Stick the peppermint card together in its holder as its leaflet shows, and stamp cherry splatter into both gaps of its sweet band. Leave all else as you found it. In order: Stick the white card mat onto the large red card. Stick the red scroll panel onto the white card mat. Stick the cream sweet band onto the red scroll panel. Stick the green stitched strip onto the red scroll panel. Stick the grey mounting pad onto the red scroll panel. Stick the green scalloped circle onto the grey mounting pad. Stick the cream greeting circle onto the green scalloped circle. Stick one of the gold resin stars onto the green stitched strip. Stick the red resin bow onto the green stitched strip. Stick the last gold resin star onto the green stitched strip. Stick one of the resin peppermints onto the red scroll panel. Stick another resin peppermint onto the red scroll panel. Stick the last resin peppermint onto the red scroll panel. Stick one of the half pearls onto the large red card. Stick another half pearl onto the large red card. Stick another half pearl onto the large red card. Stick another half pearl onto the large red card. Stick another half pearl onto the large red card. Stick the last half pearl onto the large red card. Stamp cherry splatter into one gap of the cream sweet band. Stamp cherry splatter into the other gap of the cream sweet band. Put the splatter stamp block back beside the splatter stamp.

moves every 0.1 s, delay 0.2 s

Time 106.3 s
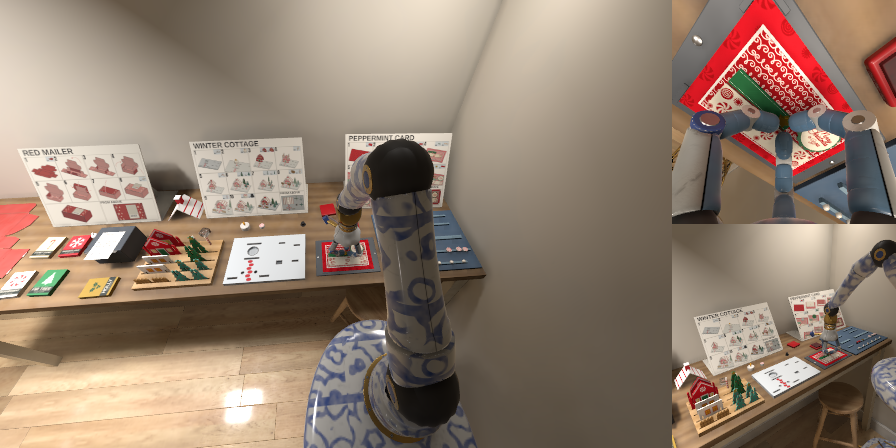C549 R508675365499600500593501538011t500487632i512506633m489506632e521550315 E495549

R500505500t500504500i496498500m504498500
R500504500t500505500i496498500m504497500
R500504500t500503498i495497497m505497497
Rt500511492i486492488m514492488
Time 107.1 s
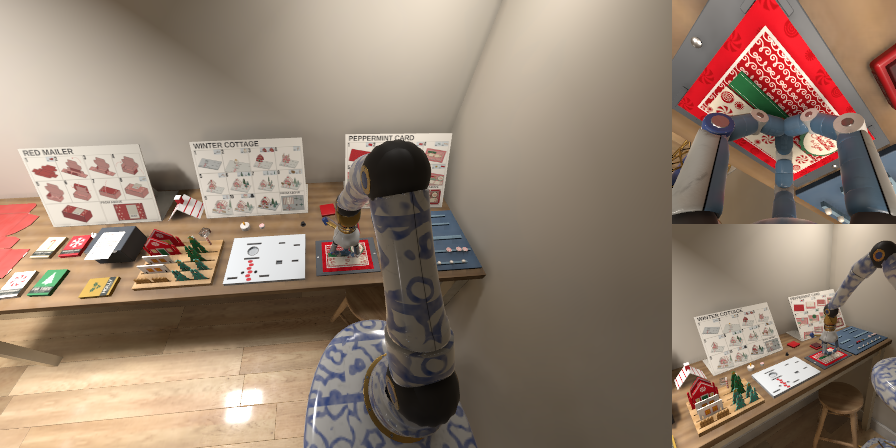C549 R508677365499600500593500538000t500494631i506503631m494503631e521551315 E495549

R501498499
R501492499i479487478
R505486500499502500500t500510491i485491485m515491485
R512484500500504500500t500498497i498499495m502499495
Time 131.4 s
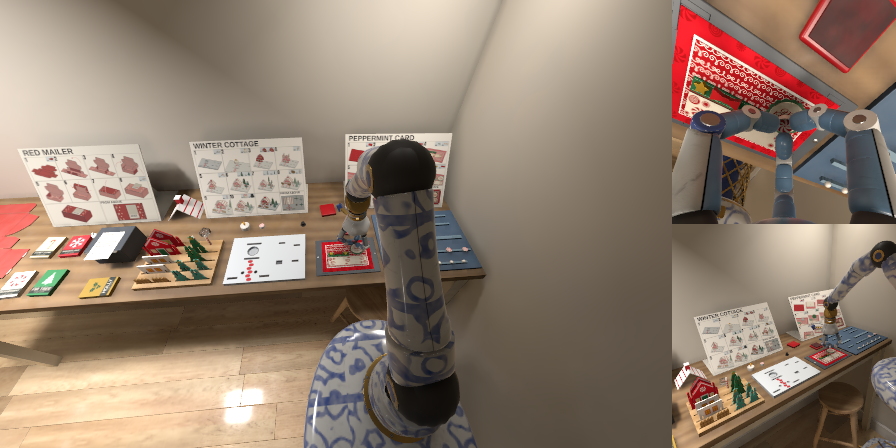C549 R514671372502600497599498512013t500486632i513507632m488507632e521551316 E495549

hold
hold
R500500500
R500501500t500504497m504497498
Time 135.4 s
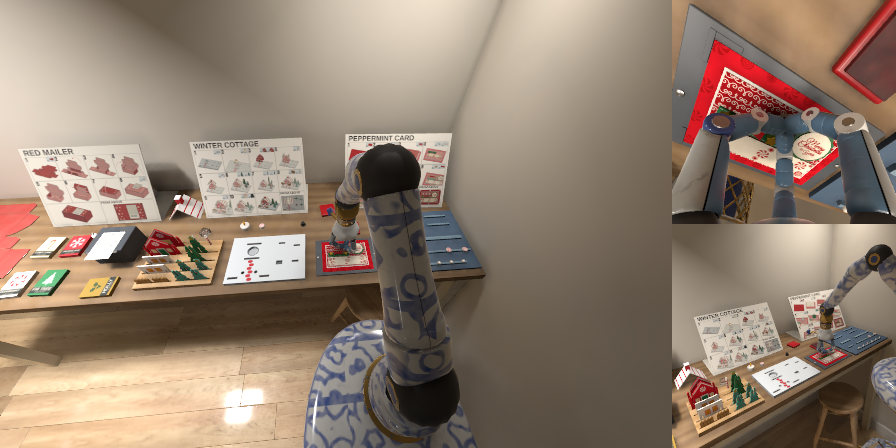C549 R507676372500600500599500512000t500493633i507504633m494504634e518554318 E495549

R499503501
R499498501
R500492500t500518485i478487477m524485475
R505486499t500511490i484491484m516490483
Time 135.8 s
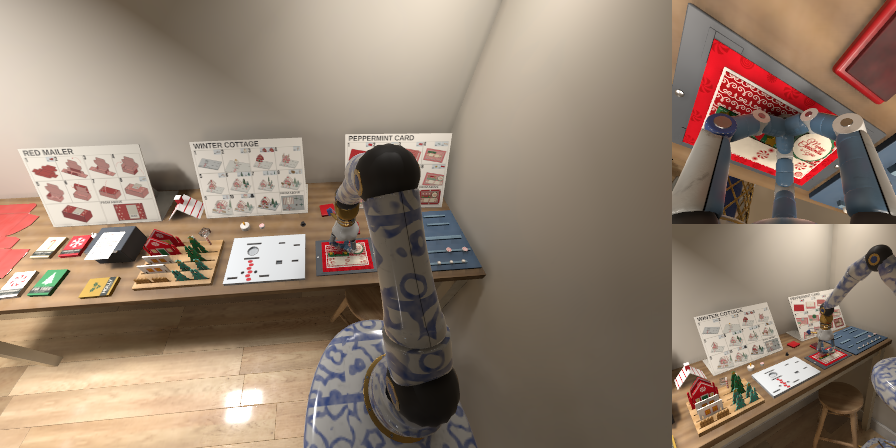C549 R507677372500600500599500512000t500495632i506504632m495504633e518554318 E495549

R513484499t500496497i499499495m501498495
R528487499500501499500t500486500i510506500m489505499
R541492499t500486501i511507501m488507501
R550496499500501499500m490506502
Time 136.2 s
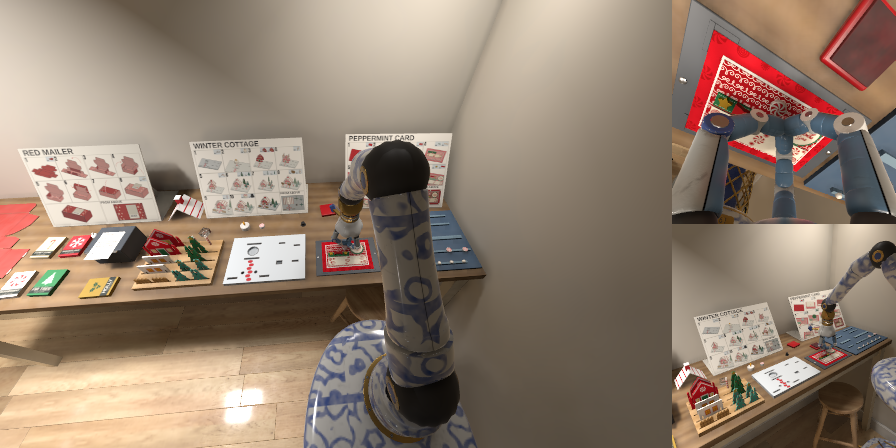C549 R511671372500600500599500512000t500492631i507503630m494503631e520551315 E495549

R552498499500501499500
R553500498500501498500e525499500
R553500498
R553500498
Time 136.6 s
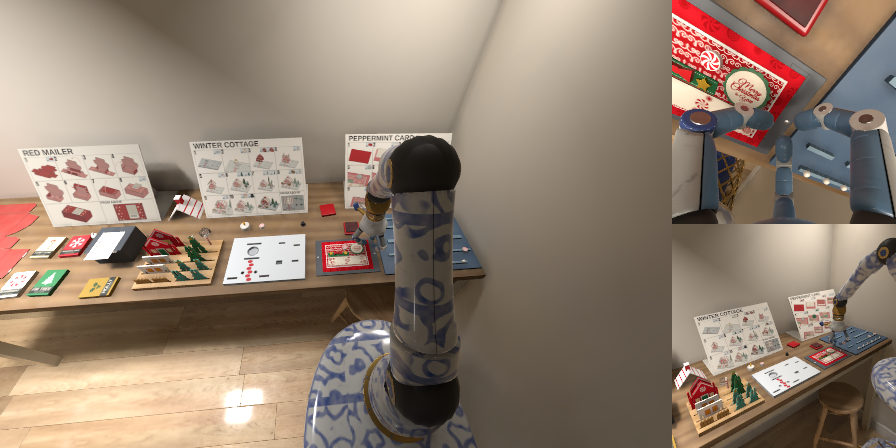C549 R533669371501600500599499511024t500480632i517510632m483510633e529549314 E495549

R553500498500501498500
R553500499
R553500499
R554500498500501499500
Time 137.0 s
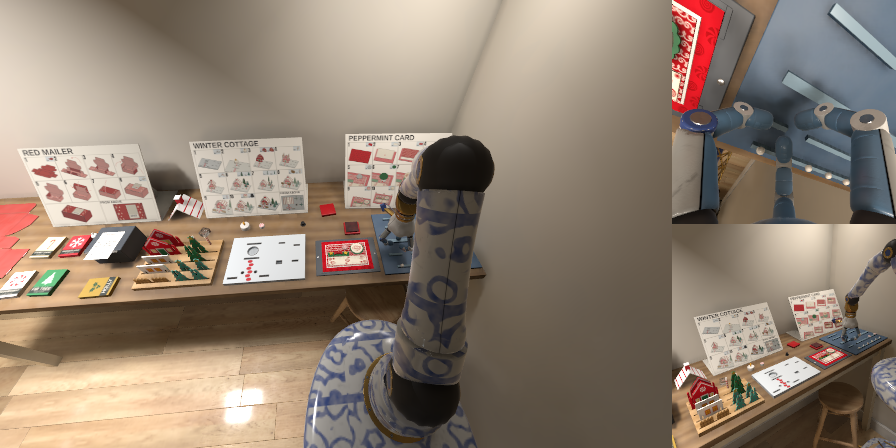C549 R556669370503600501599497510024t500480633i517510632m483510633e540549314 E495549

R553499498500501498500
R553500498
R553500498500501498500
R553500498
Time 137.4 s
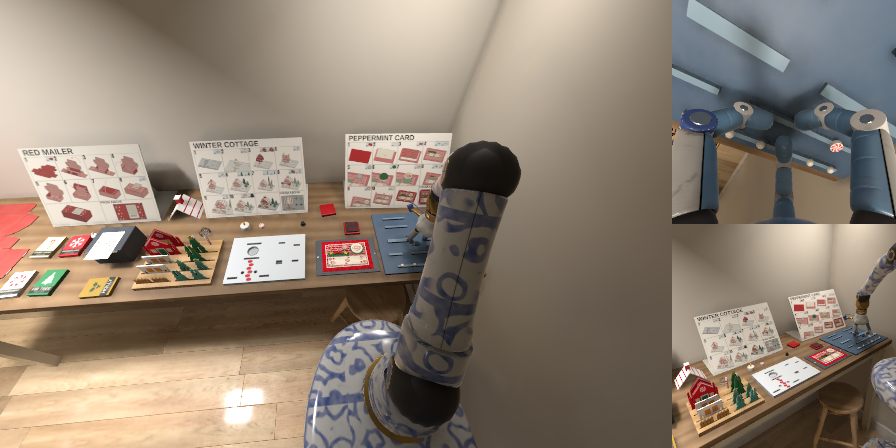C549 R579669370504600500600496509024t500480633i517510632m483510633e550551315 E495549

R552500498
R550502499
R546504499
R535505499
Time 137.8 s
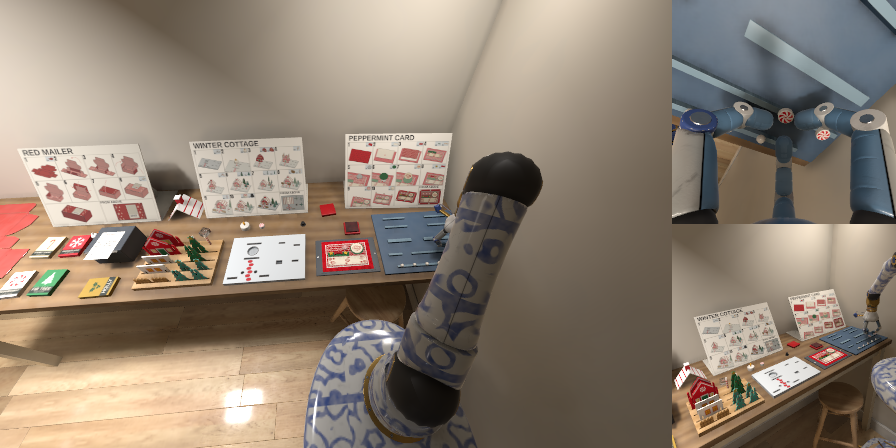C549 R602669369505600500600495508024t500480633i517510632m483510633e561556316 E495549

R524505499501500499500
R512503499
hold
hold
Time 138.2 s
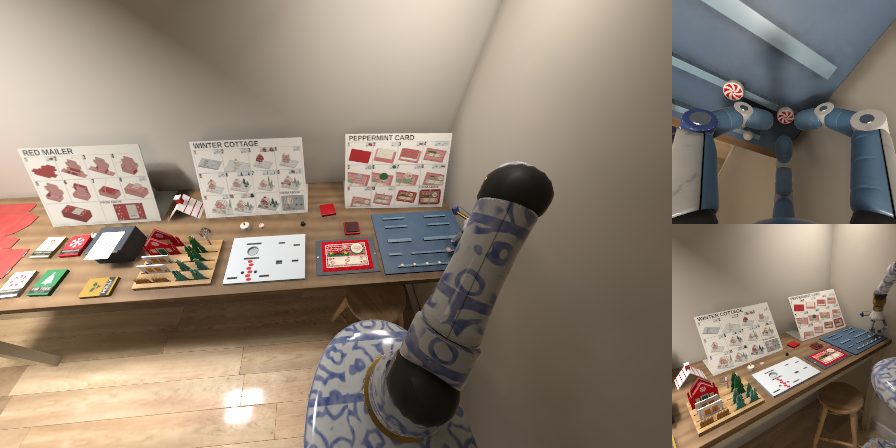C549 R616672369505600500600495508024t500480633i517510632m483510633e570562317 E495549

hold
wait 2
R499500501
hold
R500500501
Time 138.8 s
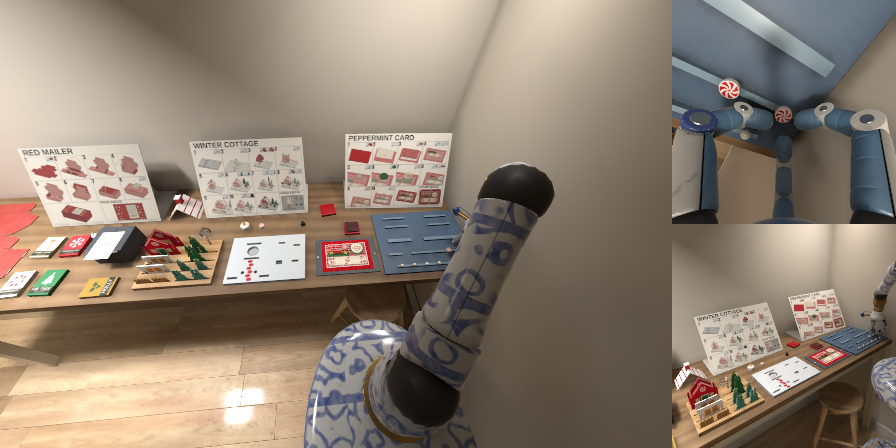C549 R616672369506600501600494508024t500480633i517510632m483510633e570562317 E495549

hold
hold
R500504500
R500509500
R500510500e505504501
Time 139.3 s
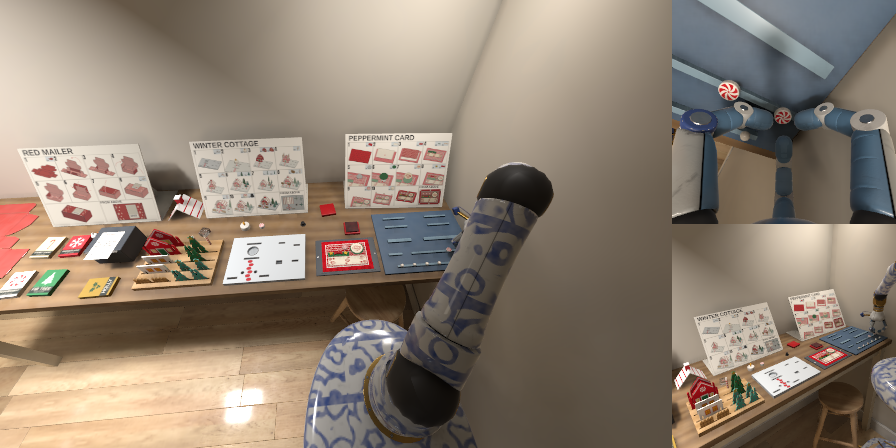C549 R616672369506600501600494508024t500480633i517510632m483510633e570562317 E495549

R500508500t500503500i498498500m503499500
R500505499t500506500i496497500m504498500
R500503500m504497500
Rt500504500i496498500m504497500
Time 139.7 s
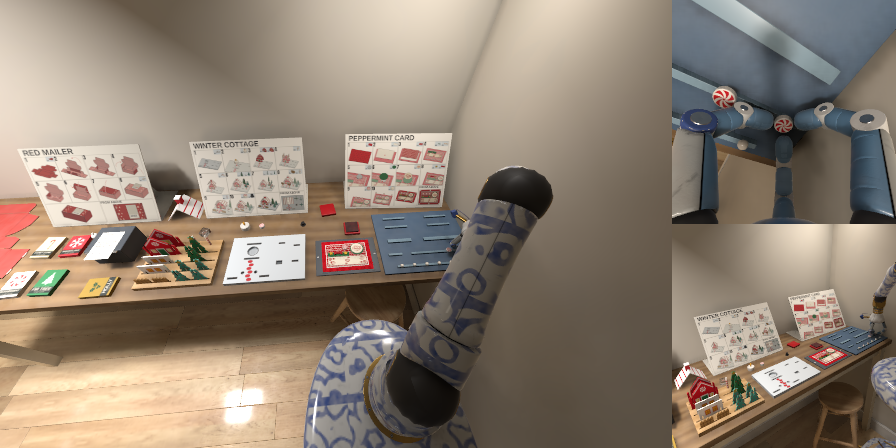C549 R616676369506600501600494508023t500480633i517510632m483510633e572564318 E495549

Rt500503500i496498500m504497500
Rt500499500i498499499m502499499
Rt500501498i496498497m505498496
Rt500504497i494496495m507496494
Rt500502499i497498497m504498497
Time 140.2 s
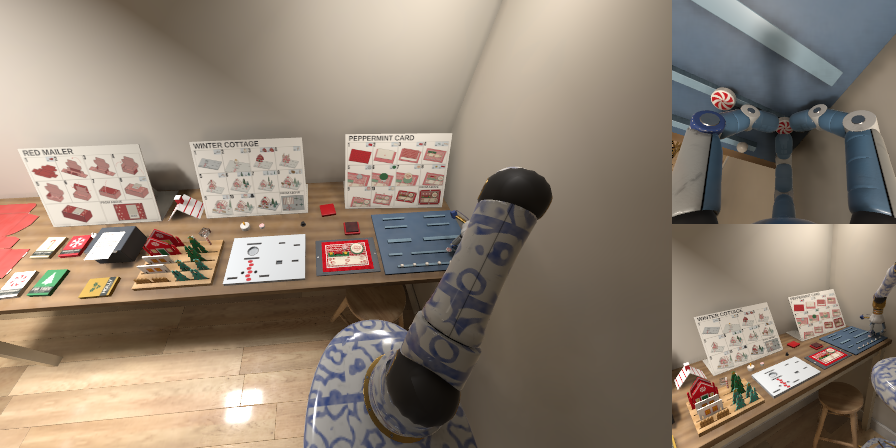C549 R616676369506600501600494508014t500485633i513507633m487507634e572565318 E495549

R500499500t500502499i496498497
R499495500i495498497m505497497
R497490500t500503498m505497496
R488486500t500504498i494497497m506497496
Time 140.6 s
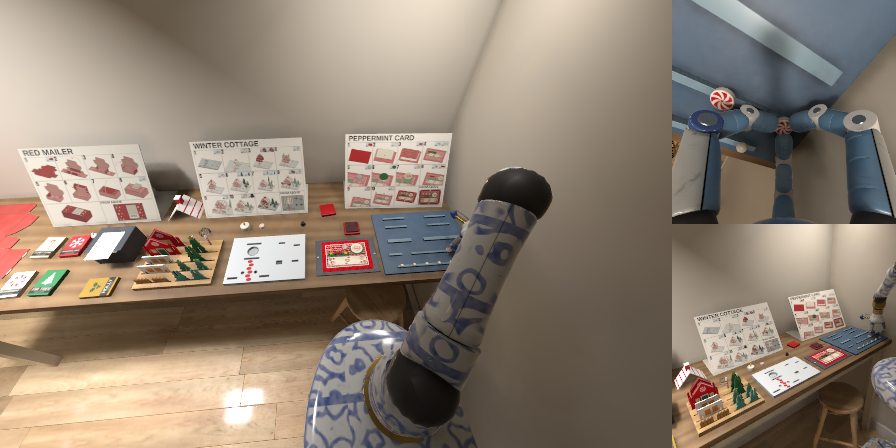C549 R616676369506600501600494508013t500485632i513507632m487507632e572565318 E495549

R477484500i494497496
R463488501499499500500
R452493501499497500500t500504497m506497496
R447497502498496501500
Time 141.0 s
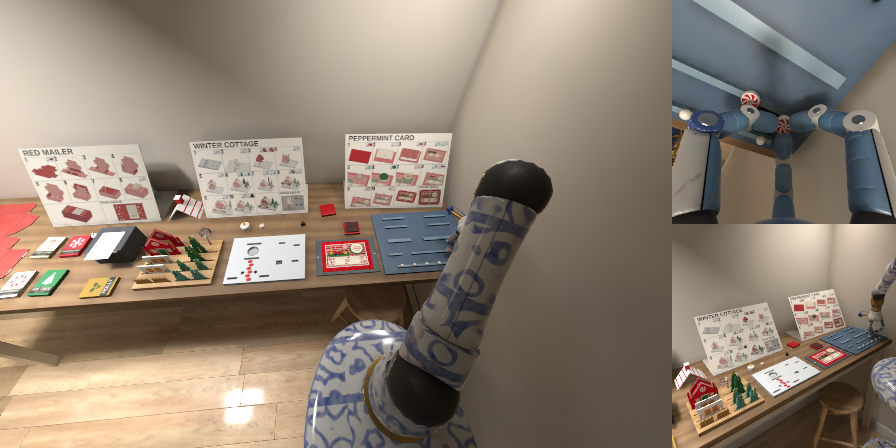C549 R609670369506600501599494508013t500485632i513507632m487507632e568560316 E495549

R445499502498496501500
R446500502498496501500
R446500501498496501500
R445500501498496501500
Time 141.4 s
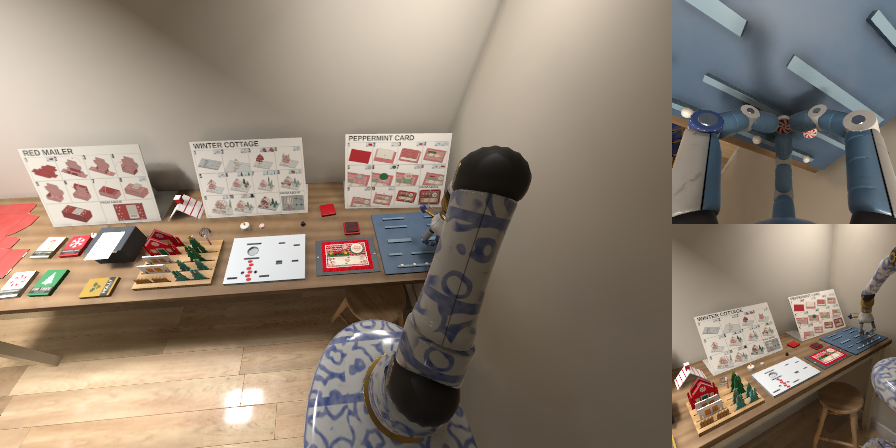C549 R586669370506600499599494514013t500485632i513507632m487507632e556554316 E495549

R445500502498495501500
R446499502498495501500
R446500501498496501500e479497499
R446500502499496501500e480498500
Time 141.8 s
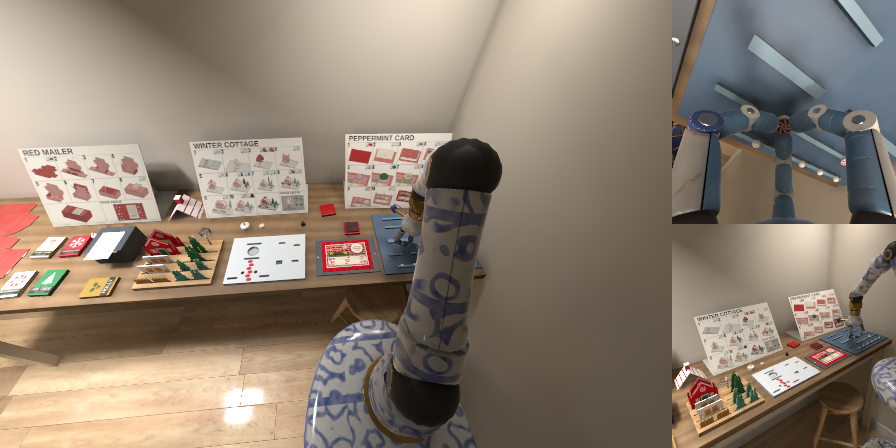C549 R562669370505600497598495521013t500485632i513507632m487507632e544551316 E495549

R446500502499496501500e478500500
R446500501498496501500e477501501
R446500501498496500500e478503502
R446501502499496500500i495496495e478504503
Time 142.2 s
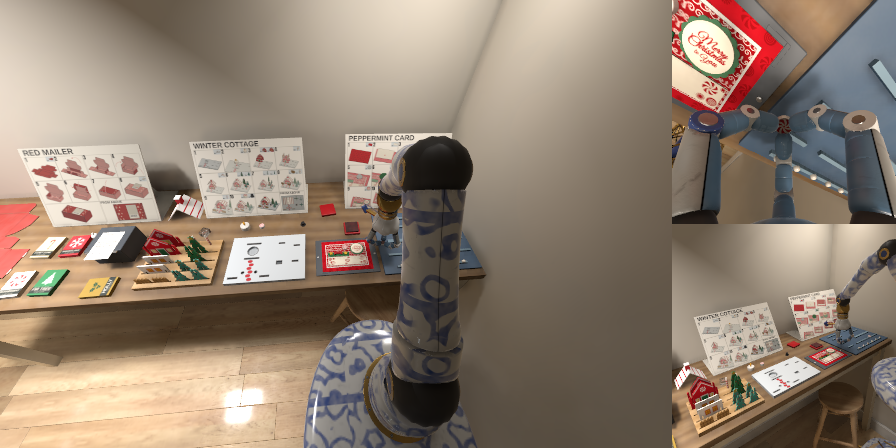C549 R538669371505600495596496527013t500485632i513507632m487507632e534550316 E495549

R446502502499495501500e477506503
R448505501498495501500
R453508501498496501500t500502498i497497498m503498498
R465510501499497501500
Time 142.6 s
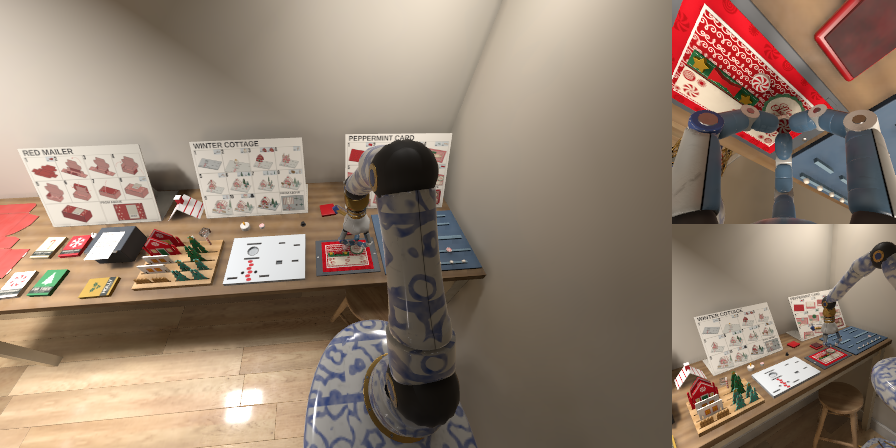C549 R515670371506600493594497533013t500485632i513507632m488507632e524552317 E495549

R478510500500497501500
R489506500500498501500
hold
R500500500
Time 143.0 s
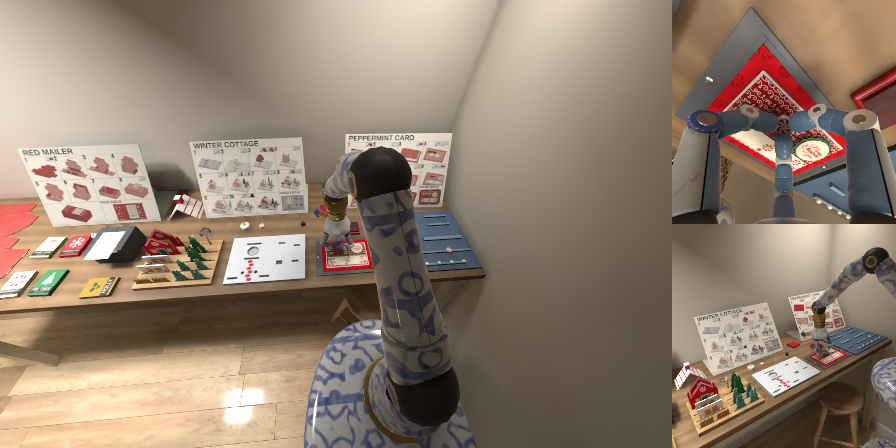C549 R501674371505600492592498538013t500485632i513506632m488507632e516556320 E495549

hold
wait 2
R500502500
R500505501
R500506501500500499500
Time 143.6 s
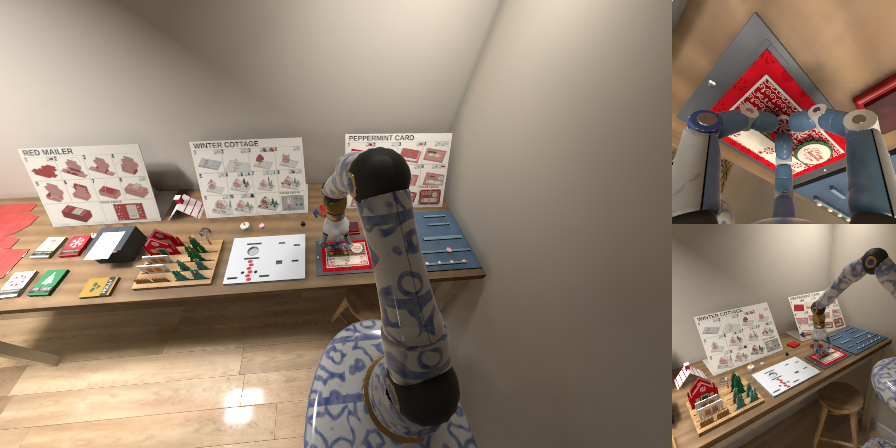C549 R501674371505600492592499538013t500485632i513506632m488507632e516556320 E495549

R500505500
hold
R501502500t500502499i497498498m502498499
R501501500t500501500i499499500m501499500
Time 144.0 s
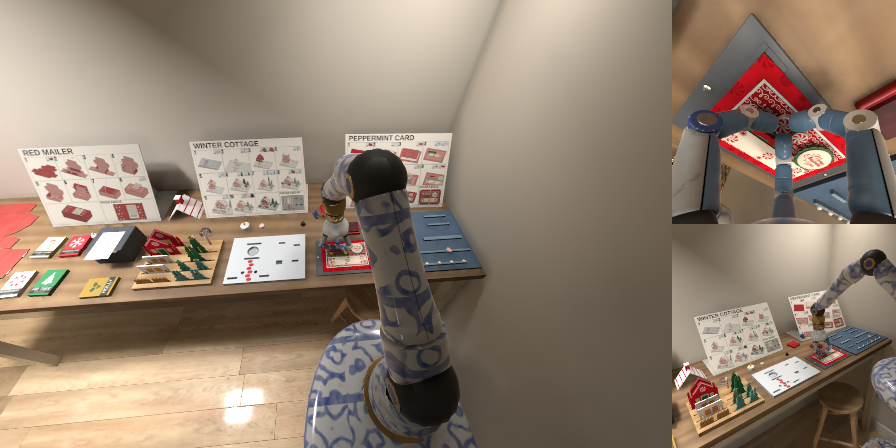C549 R501677372506599492592498538013t500485632i513506632m488507632e515558321 E495549

Rt500499500i501500500m499500500
Rt500498500i501501500m499501500
hold
Rt500499500i501501500m498501500
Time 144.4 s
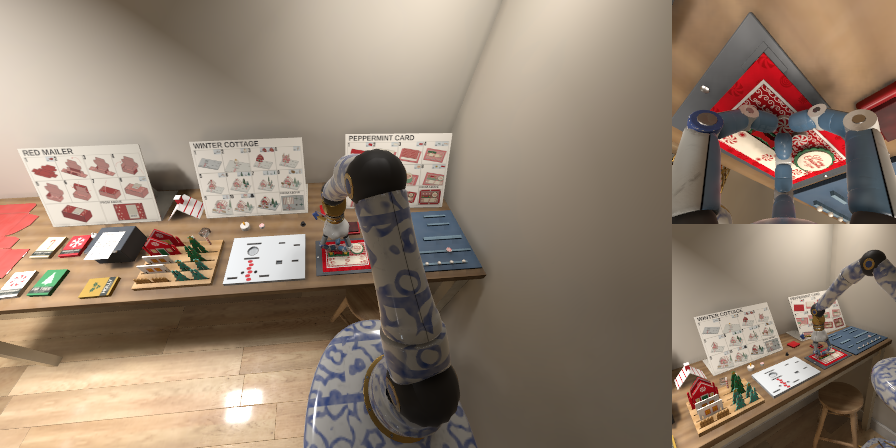C549 R501677372506599492592498538014t500485632i513506632m488506632e515558321 E495549

Ri501501500m498501500
hold
Rt500500501i501501501
hold
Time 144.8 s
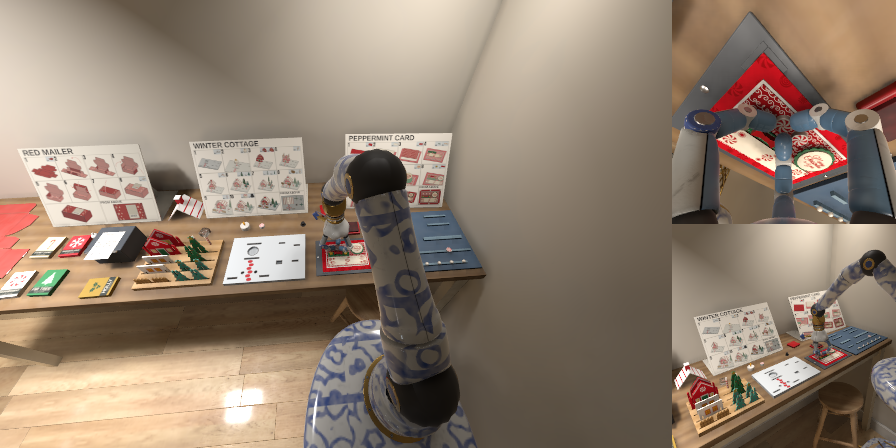C549 R501677372506599492592498538017t500483632i514507632m486508632e515558321 E495549

R500500499
Ri500501500m500501500
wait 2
R501496499504500503500
R501493499508500506500t500503500i498499500m502499500
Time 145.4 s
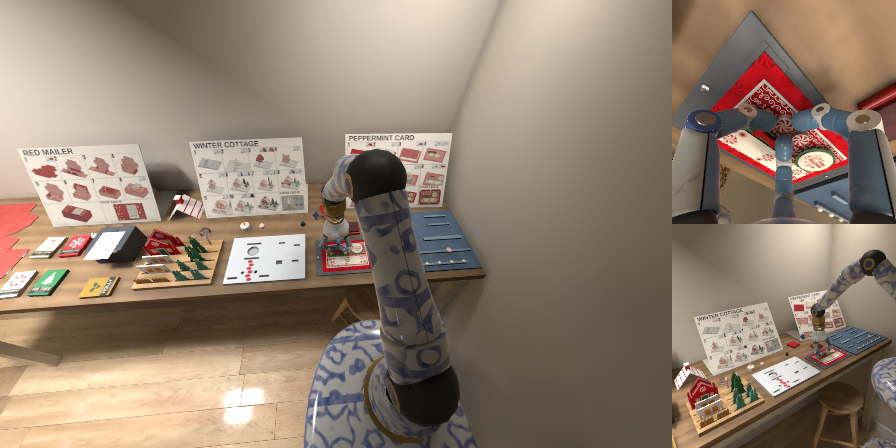C549 R501677371506599492592498538019t500483633i515509633m485509632e515558321 E495549

R500495499506500505500t500505500i496497500m504498500
Rt500505500
R498500501t500505500i496497500m504497500
Rt500504500i495498500m504497500
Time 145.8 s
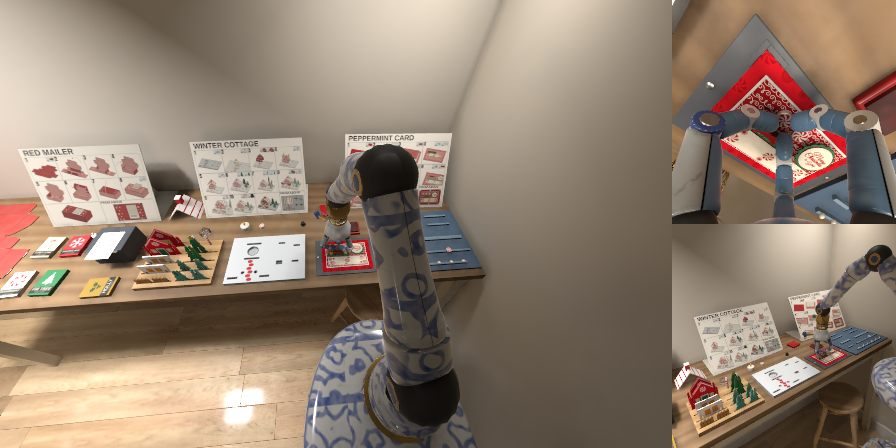C549 R501675371500600499592500538013t500487633i513507633m487508632e518554318 E495549

R499502500t500505500i495498500m504497500
R500505500t500505500i495498500m504498500
R500505500t500505500i495497500m504498500
R500504500t500501500i498498500m502499500
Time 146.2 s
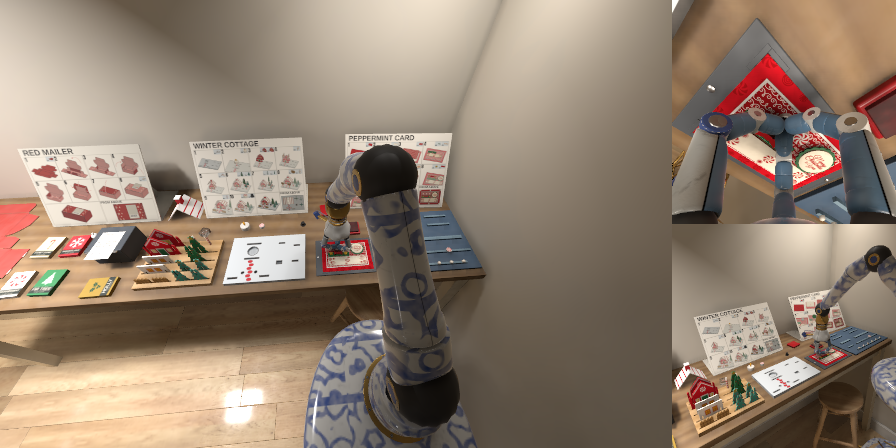C549 R500676371500600499592501538002t500492633i508505633m492505633e518554318 E495549

Rt500508494i490493492m510494492
R501505499500500500500t500515488i481489482m518489483
Rt500519483i476485474m523486475
R501503499t500518485i477486476m522487477
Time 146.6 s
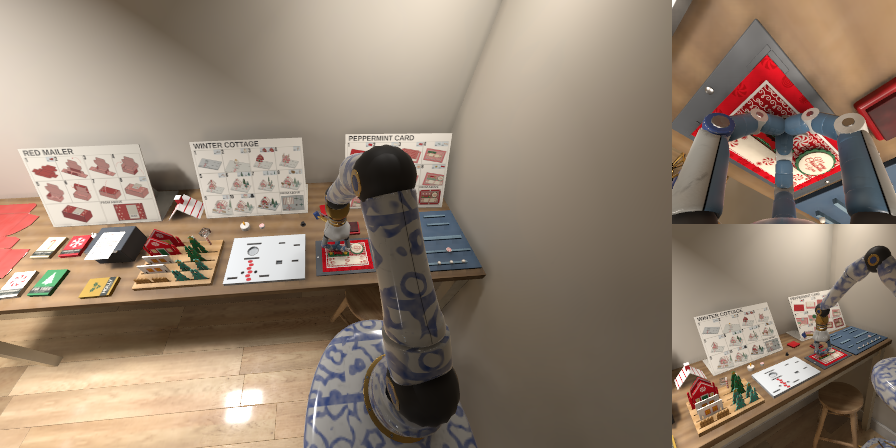C549 R500677372500600500592501538000t500494632i506504632m494504632e518555319 E495549

R500502499
R500498499
R501493499t500517486i478487477m521487478
R506486500t500510491i485490485m515491486
R513483500t500496498i499499495m501499496
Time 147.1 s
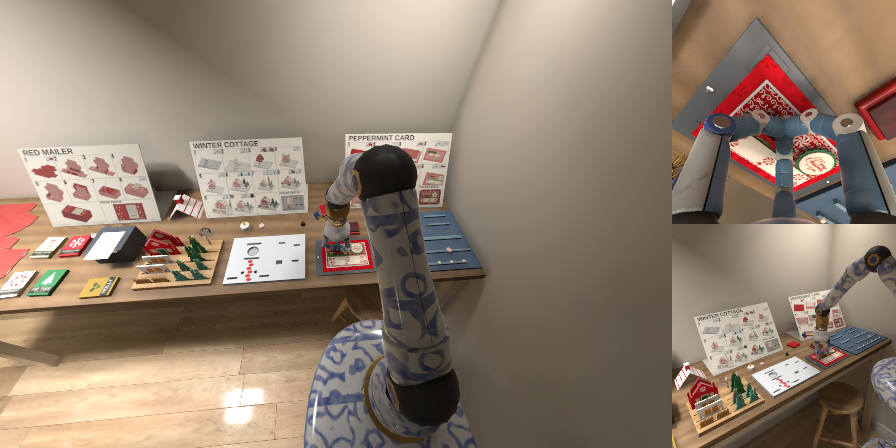C549 R500676371500600500592500538000t500495631i505504632m494504631e518555318 E495549

R528486499500499500500t500486502i511505500m490506501
R543492498t500486503i512507502m489507502
R552496499t500490502
R554498499i505503501
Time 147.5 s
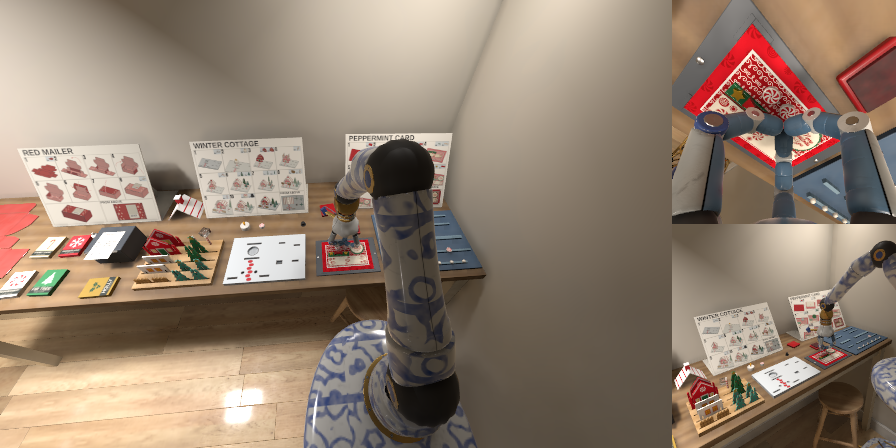C549 R509670371500600500592500539009t500486632i510506631m490506631e522551315 E495549

R555499498500499499500m498501500
R555500497
R555500498
R555500498499499500500e530502500
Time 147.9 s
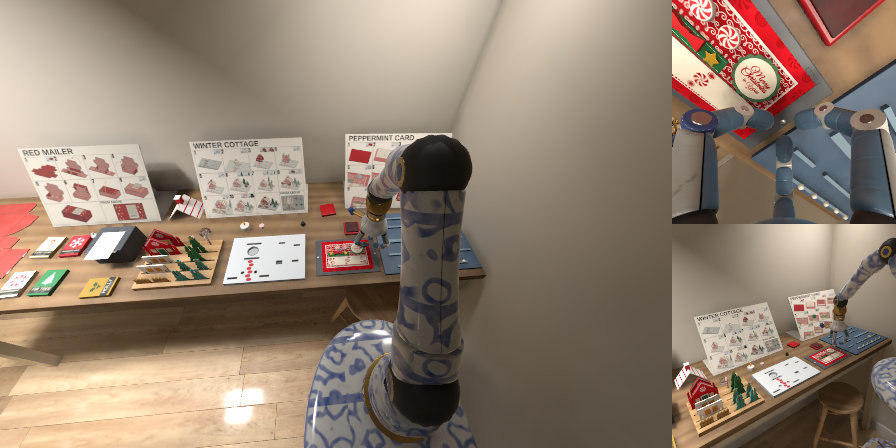C549 R533669370500600500592500540024t500480633i517510632m483510633e533548314 E495549

R555500498
R555500498
R555500498500499499500
R555500498
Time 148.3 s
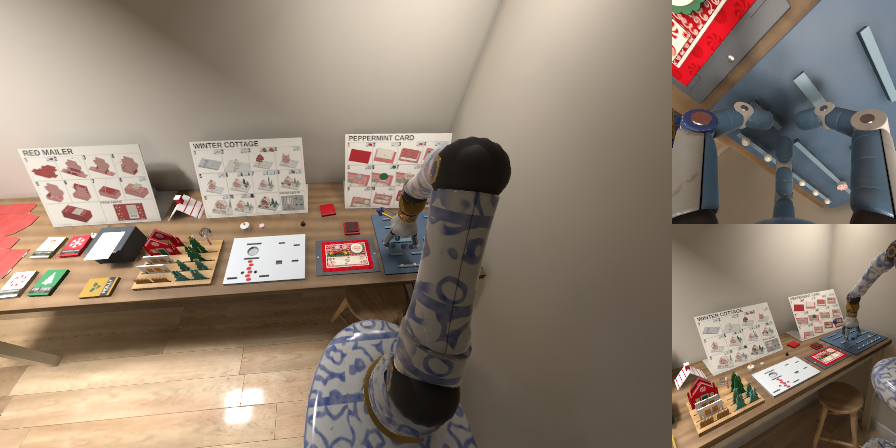C549 R557670370499600499591501541024t500480633i518510632m483510633e545549314 E495549

R555500498
R554501498
R551502498500499500500
R547504498
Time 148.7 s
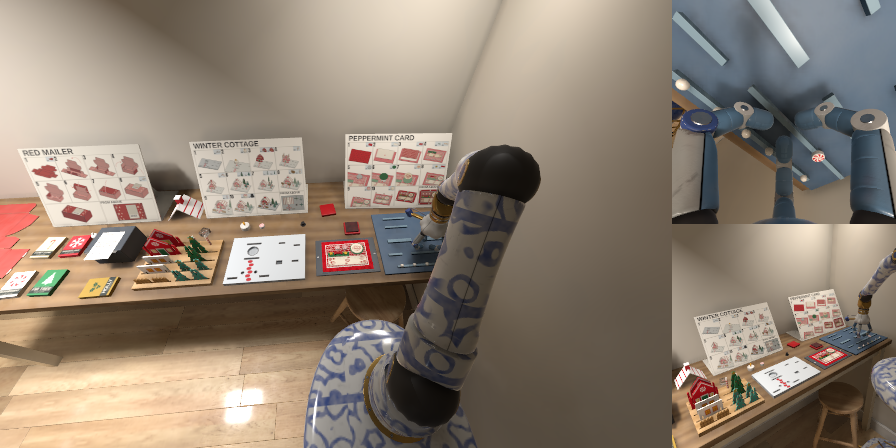C549 R581670369499600499591501542024t500480633i518510632m483510633e557552314 E495549

R537505499501499499500
R525505499
R512503499
R504501500
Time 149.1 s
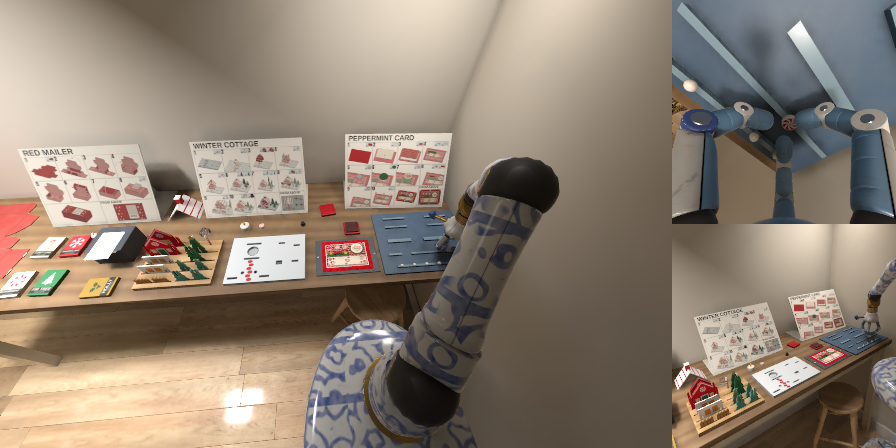C549 R599671368499600500590501543024t500480633i518510632m483510633e567557314 E495549

hold
hold
R500504499
R500509499
R500510500500500501500
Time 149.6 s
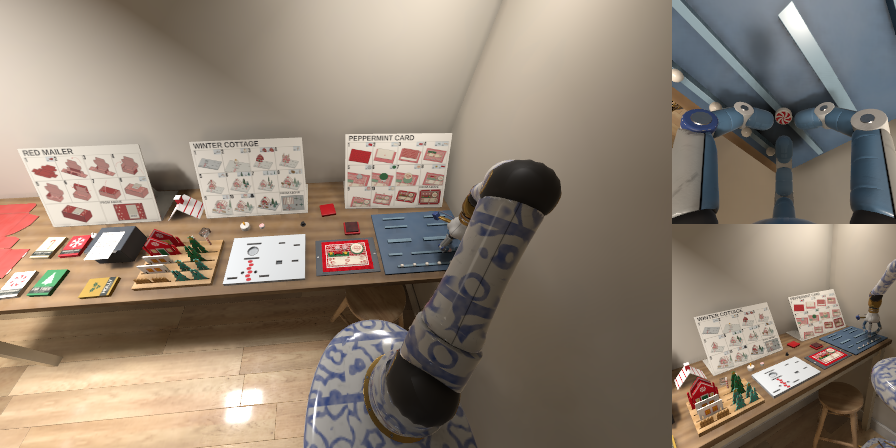C549 R601672368500600500590500543024t500480633i518510632m483510633e568558314 E495549

R500508500t500503500i498499500m502499500
R500505500t500506500i496498500m504497500
hold
Rt500504500i496498500m504497500
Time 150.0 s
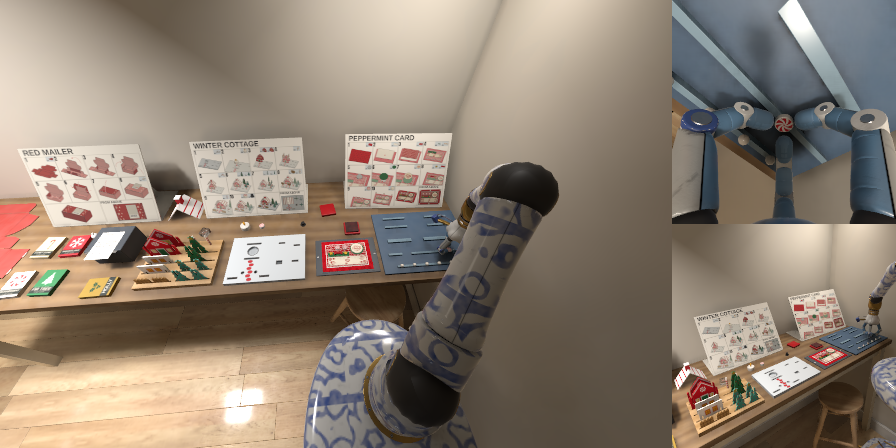C549 R601676368499600500590501543024t500481633i517510632m483510632e570560316 E495549

R500500500t500499500i496497500m504498500
Ri500499500m502499500
Rt500502498i498499498m502499498
Rt500505497i495498496m505498496
Rt500507497i493496495m507496495
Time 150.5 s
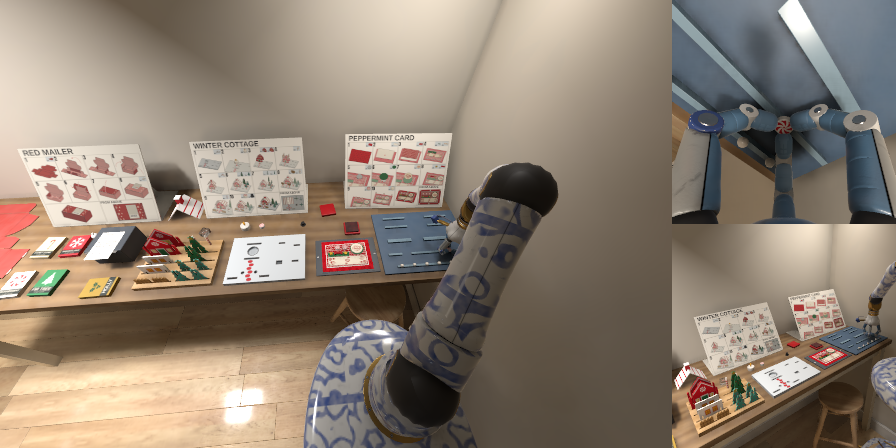C549 R602676368499600500590501543015t500484633i514508633m487507633e570561316 E495549

R500499500
R499495500t500505498
R497490500t500505497
R487486500
R475484501500500499500
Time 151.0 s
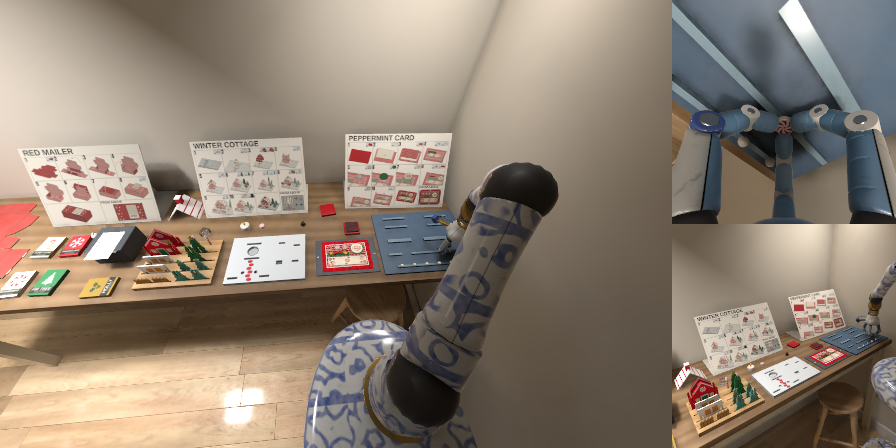C549 R601676368499600500590501543013t500486633i513508632m488507632e570560315 E495549

R461488501
R450494502500500499500
R445497502499500499500e473488499
R444499502499500499500e474490499
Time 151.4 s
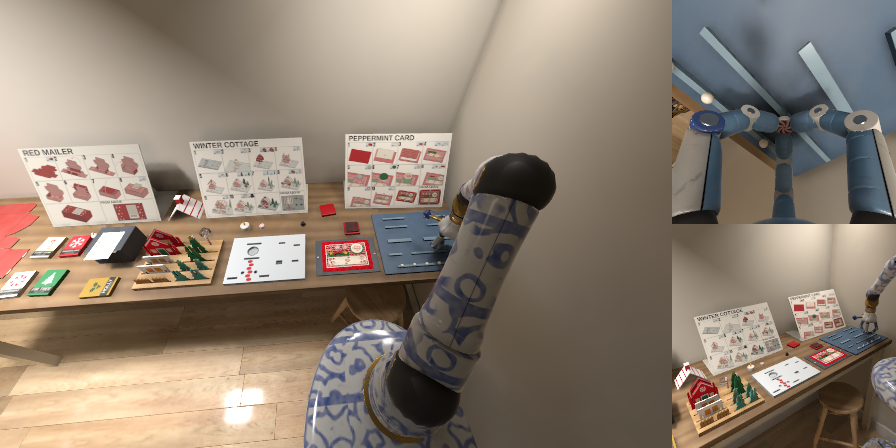C549 R591670368500600500590500543013t500486632i513508632m488507632e562554314 E495549

R444500501
R444500501500500499500
R444499502
R444500502499500499500
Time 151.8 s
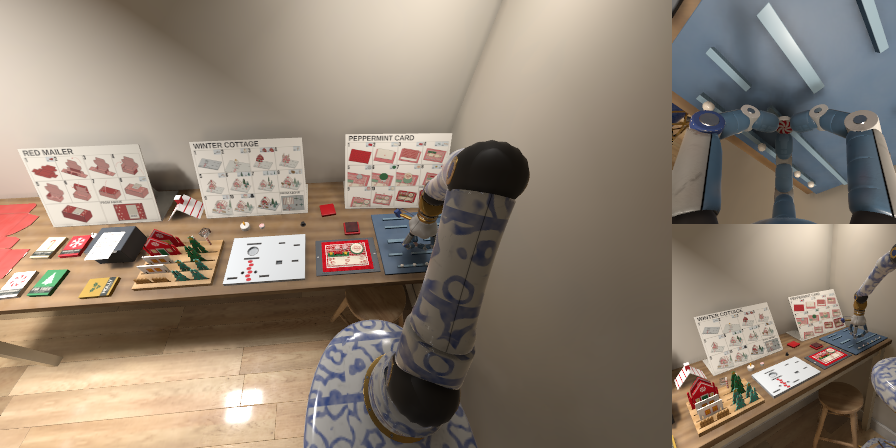C549 R567669369502600500590498543013t500486632i513508632m488507632e550550313 E495549

R444500502
R444500502
R444500501500500499500
R444500501
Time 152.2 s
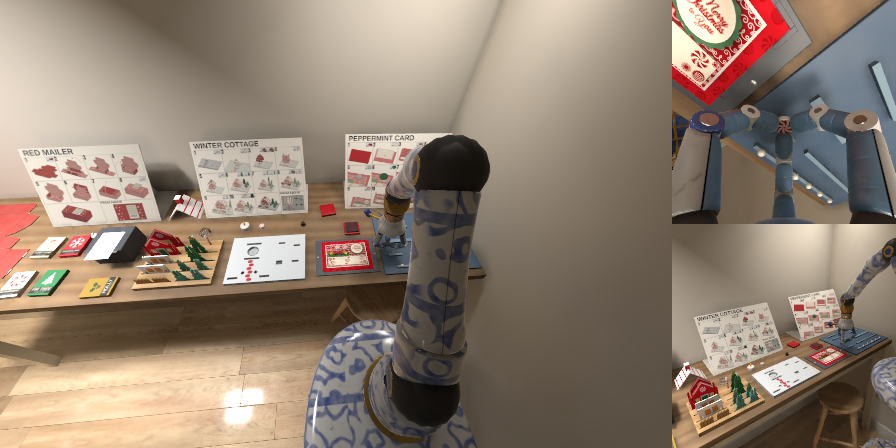C549 R542669370504600499590497543013t500486632i513508632m488507632e537548314 E495549

R444500502
R445501502500500500500
R447505502500500499500
R451508501500500499500
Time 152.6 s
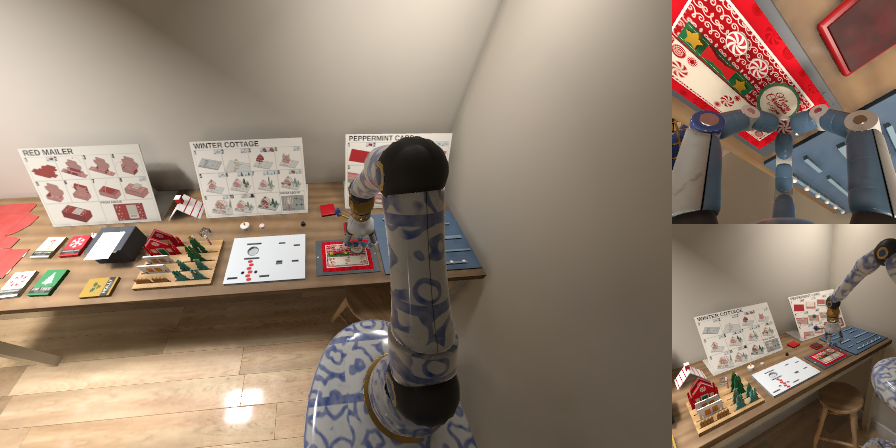C549 R518669370506600499590495543013t500486632i513508632m488507632e524549314 E495549

R463510500e482512506
R476511500500500500500e489510506
R489507501e494506504
R497502500e498501501
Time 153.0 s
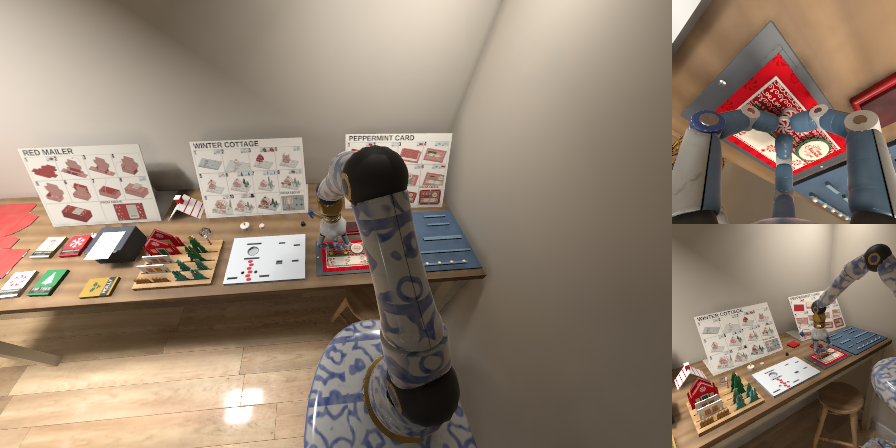C549 R497672371508600498590494543013t500486632i513508632m488507632e513554316 E495549

Re500499500
hold
hold
R500502500500500499500
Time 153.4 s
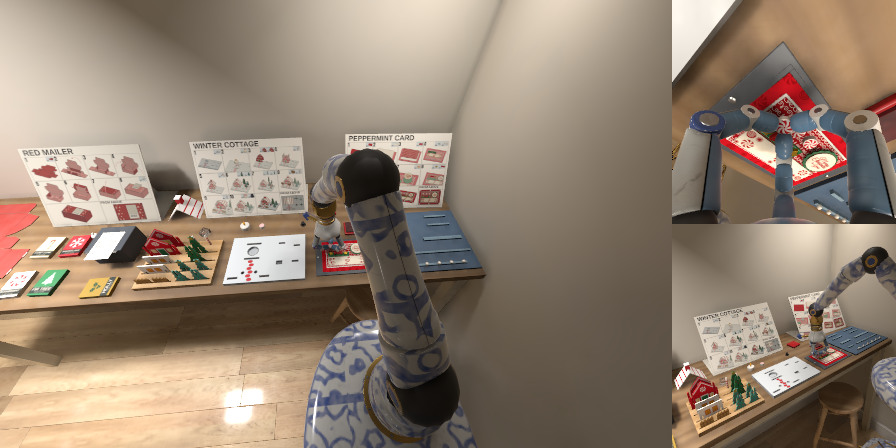C549 R494674371508600498590494543013t500486632i513508632m488507632e511556317 E495549

R500505500
R500506500
R501505500
Rm506495495
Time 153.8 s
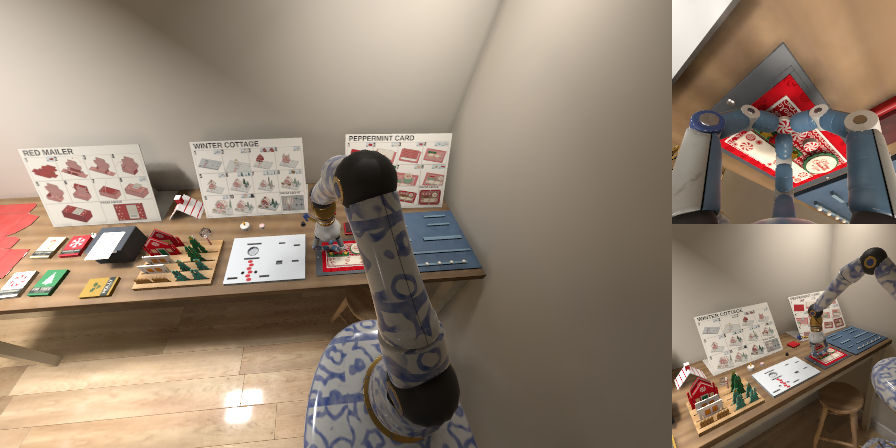C549 R494676371508600498590493543013t500486632i513508632m488507632e511556318 E495549

R500501500t500503498i495497497m504496497
Rt500501499i498499499m502499499
Rt500499500i501500500m500501500
Rt500499500i501501500m499501500
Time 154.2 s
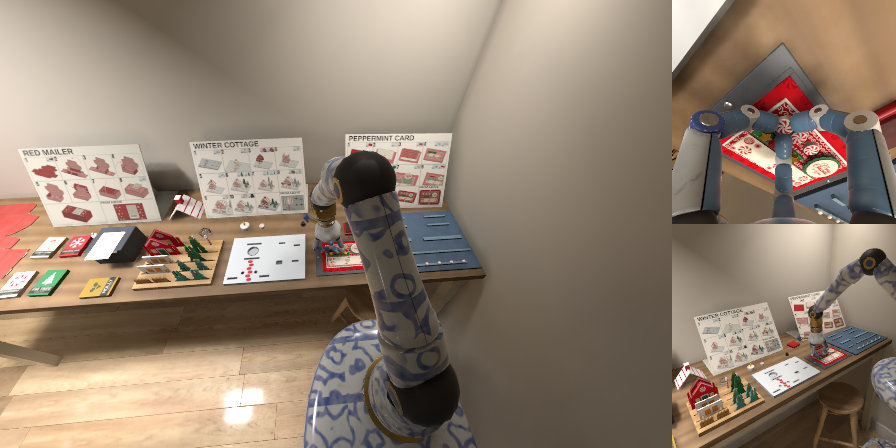C549 R494677371508600498590493543013t500485633i513508632m488506632e510557318 E495549

Rt500497500i502501500m497502500
Rt500498500
hold
hold
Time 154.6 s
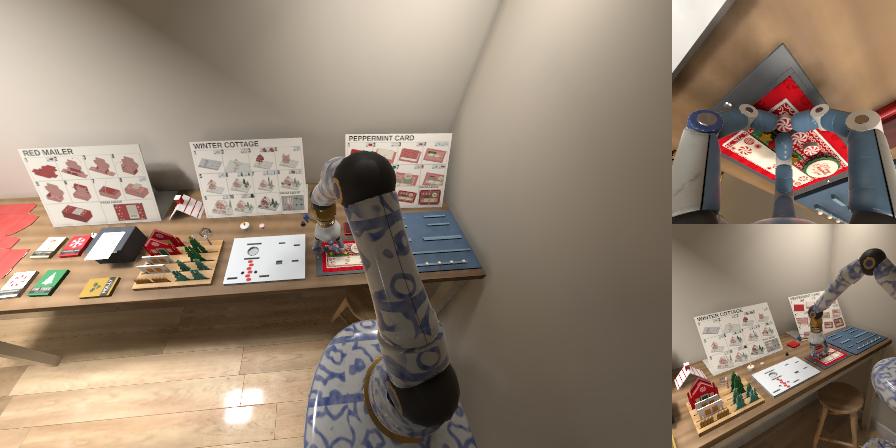C549 R494677371508600498590493543017t500483632i514508632m486508632e510557318 E495549

R501497500501500505500
R501494500502500509500t500503500i498499500m502499500
R501495500501500506500t500505500i496498500m504498500
Rt500505500
R498500500t500504500i496498500m504498500
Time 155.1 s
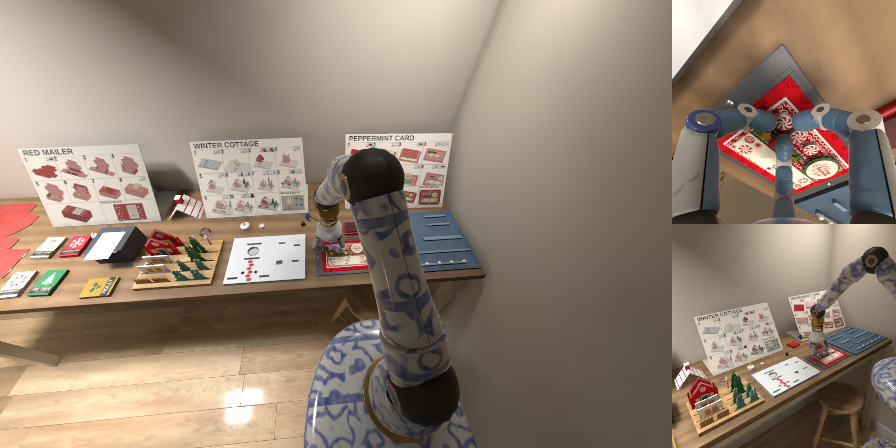C549 R494676371502600500590498543018t500484632i515509632m485509632e514555318 E495549

R499501501t500504500i496498500m504497500
R499503501t500504500i496498500m504497500
R500504500t500504500i496497500m504497500
R500504500t500505500i496497500m504498500
